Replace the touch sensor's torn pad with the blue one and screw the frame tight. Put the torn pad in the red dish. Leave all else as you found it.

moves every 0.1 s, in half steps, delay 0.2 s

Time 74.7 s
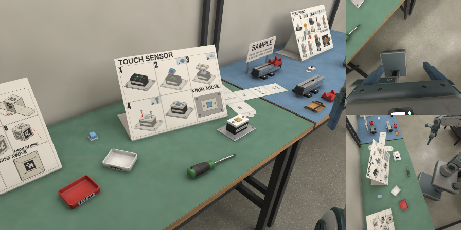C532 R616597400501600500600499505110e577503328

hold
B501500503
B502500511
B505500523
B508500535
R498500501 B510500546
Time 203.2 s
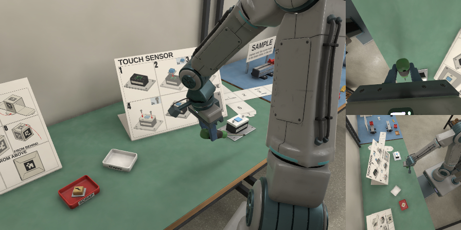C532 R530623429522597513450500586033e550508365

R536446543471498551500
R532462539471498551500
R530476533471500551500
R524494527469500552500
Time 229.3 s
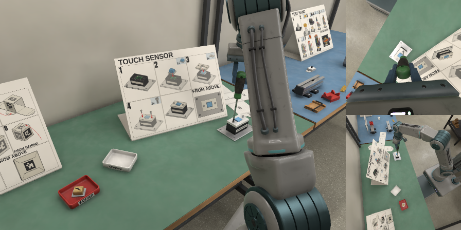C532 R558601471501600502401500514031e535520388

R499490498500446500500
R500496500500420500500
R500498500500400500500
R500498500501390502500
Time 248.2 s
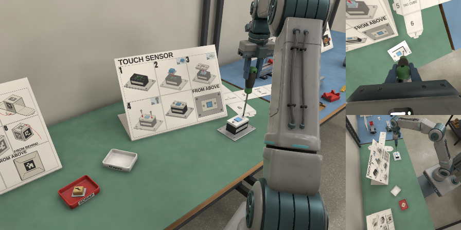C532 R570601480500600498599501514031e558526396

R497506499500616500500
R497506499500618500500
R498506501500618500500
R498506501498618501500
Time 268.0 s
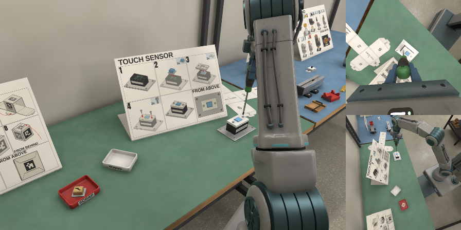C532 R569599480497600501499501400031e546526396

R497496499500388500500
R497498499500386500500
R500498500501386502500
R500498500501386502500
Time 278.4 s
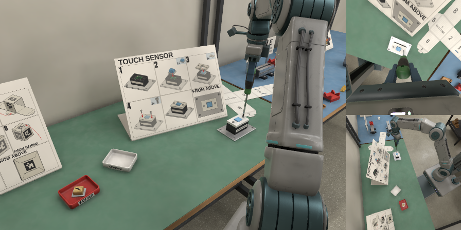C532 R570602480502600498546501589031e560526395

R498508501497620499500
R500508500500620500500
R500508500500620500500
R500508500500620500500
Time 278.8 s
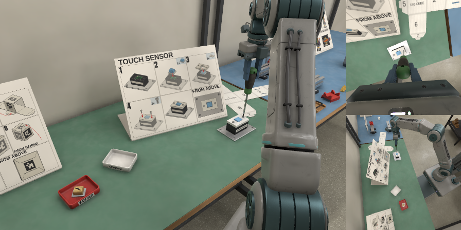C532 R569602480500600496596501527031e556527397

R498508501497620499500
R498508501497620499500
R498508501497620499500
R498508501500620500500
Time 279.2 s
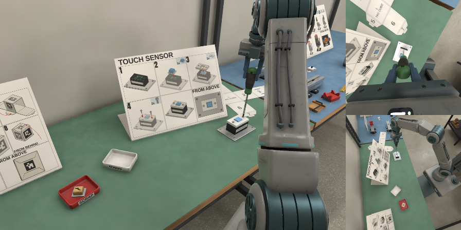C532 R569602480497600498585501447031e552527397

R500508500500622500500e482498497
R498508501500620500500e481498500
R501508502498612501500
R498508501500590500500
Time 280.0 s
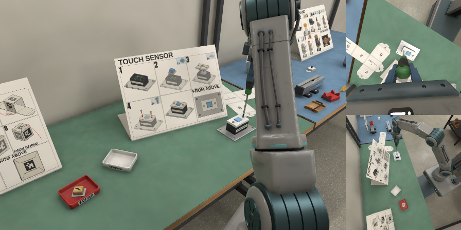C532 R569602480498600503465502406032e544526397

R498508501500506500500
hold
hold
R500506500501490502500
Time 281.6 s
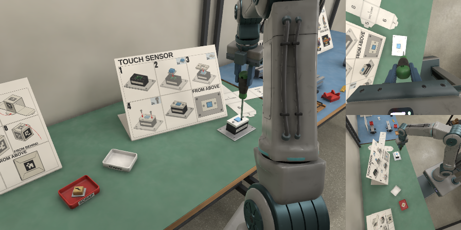C532 R557597460512599510582496443032e542511373

R458498429488394472500
R459500431485394472500
R461500430482394471500
R460502433478396469500
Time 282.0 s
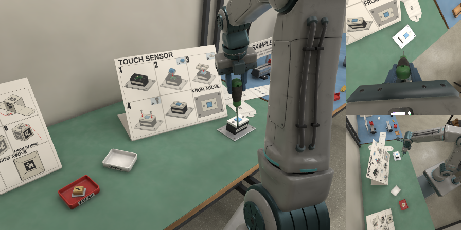C532 R549597446521597515596477516032e543505358

R464506438477396467500
R471520450474398466500
R479538463473398465500
R489556479471400464500
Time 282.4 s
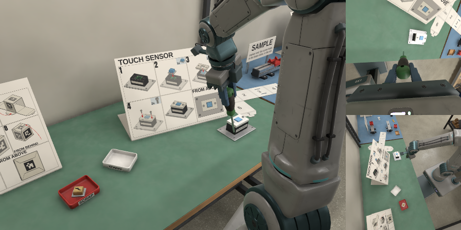C532 R541598432530593520551467579032e544503346

R496568490468402464500
R501568497469412465500
R502562499474426469500
R502544499482448478500
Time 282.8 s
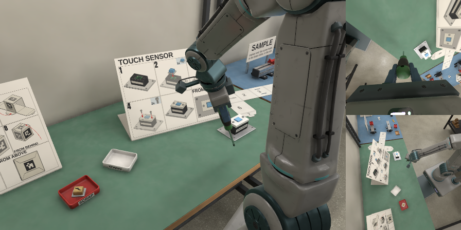C532 R539609428538589524480483596032e542503347

R500528500487468487500
R495516496494486494500
R485514491
R469522481498500501500
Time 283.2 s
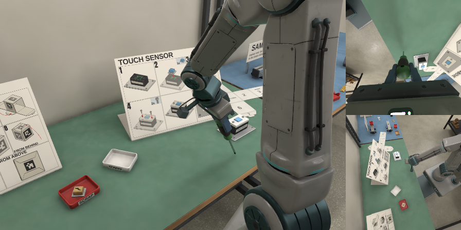C532 R539618428542587526448500585032e538505354

R457536473496500505500
R450554465491500513500
R447568465488500519500
R450576470483500525500
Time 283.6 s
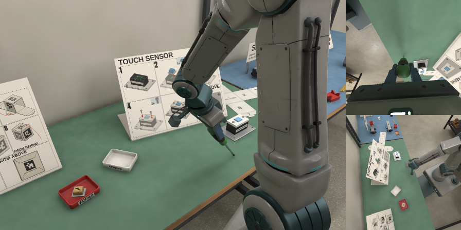C532 R532623424541588526447500585031e536506357

R457580473480500532500e499520555
R468576480479502534500
R476570484481502533500
R482558490481500531500
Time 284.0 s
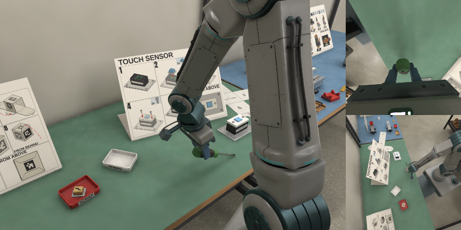C532 R523638418525595516446500584032e532509365

R489546493485500526500
R492534495488500522500
R493526497489500516500
R497516499493500511500
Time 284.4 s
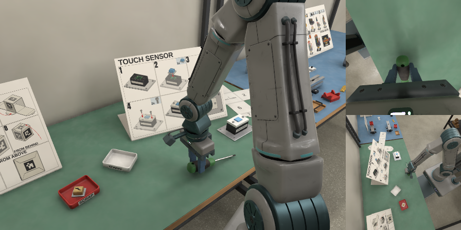C532 R519650416507600505447500585031e536513376

R497510499495500508500
R499506498
hold
hold
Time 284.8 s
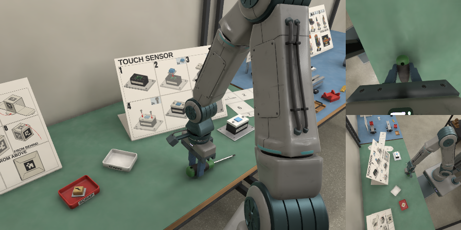C532 R519653416501600501447500585032e540515381

R500502500499500503515
hold
hold
hold
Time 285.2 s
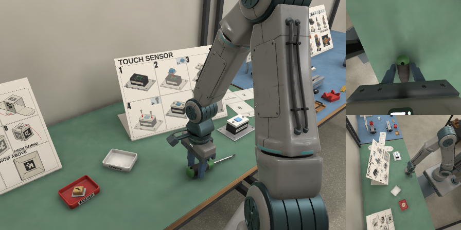C532 R519653416500600501447500585046e541516382

hold
hold
R500486500
R501466497
R503436493
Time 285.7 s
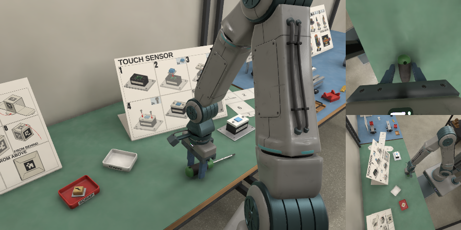C532 R519653416500600500447500585046e541516382

R507414484499500498540
R511404469499500498540
R516408457500500500540
R515420455500500500531
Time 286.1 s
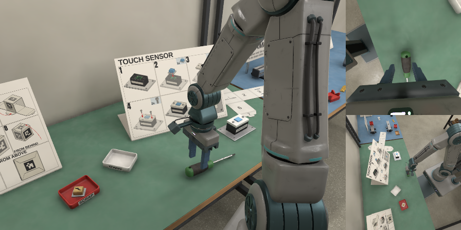C532 R520639414500600500447500585064e545510371

R513434461
R507454474
R507472484498500501500
R503488493
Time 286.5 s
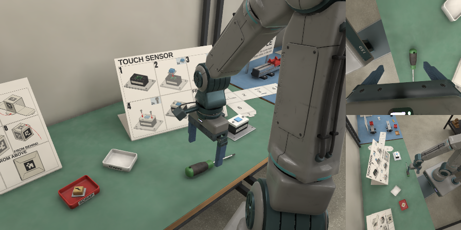C532 R522623405500600501447499585110e545503348

hold
hold
R500500500
hold
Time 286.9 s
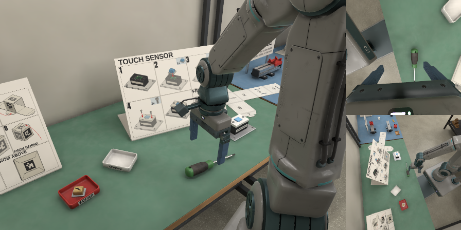C532 R523621404500600500447500585110e545503342

hold
hold
hold
hold
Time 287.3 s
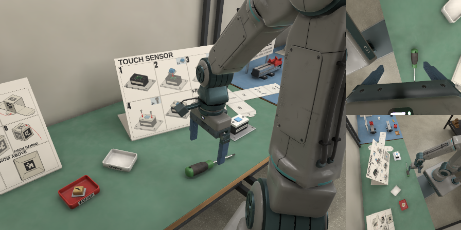C532 R523621404500600500447500585110e545503342

hold
hold
hold
hold
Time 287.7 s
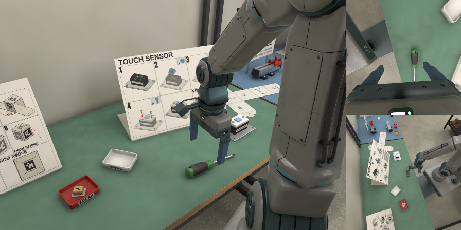C532 R523621404500600500447500585110e545503342

done
